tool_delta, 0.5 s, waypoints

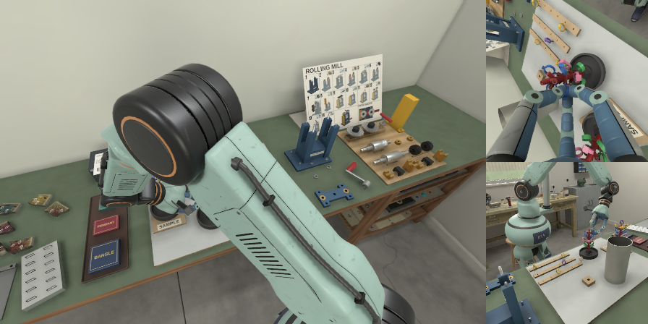R -141 601 406, 52 76 40, -72 64 -26, 0, tips 0 -7 146, 5 4 146, -6 4 146. Base. Camera 736, 0 73 68, 100 0 0

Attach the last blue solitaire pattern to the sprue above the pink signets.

R500504512501506507500t500507496i491494495m510494494
